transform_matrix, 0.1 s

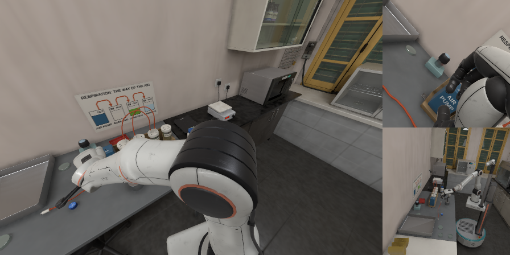R 514 456 165, 37 8 -93, 77 53 35, 14, tips 24 42 155, 25 92 157, 9 62 105, -14 57 94, -30 55 85. Base. Camera 23 131 719, 75 -25 -61, -31 -95 0
matrix: -0.523 0.769 0.367 0.514 0.842 0.534 0.079 0.456 -0.136 0.350 -0.927 0.165; gripper: 0.014; thumb: 0.024 0.042 0.155; index: 0.025 0.092 0.157; middle: 0.009 0.062 0.105; ring: -0.014 0.057 0.094; little: -0.030 0.055 0.085
base: 0.000 0.000 0.000

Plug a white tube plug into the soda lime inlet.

matrix: -0.501 0.821 0.274 0.507 0.866 0.480 0.141 0.506 -0.016 0.308 -0.951 0.147; index: 0.024 0.092 0.157; little: -0.030 0.056 0.084
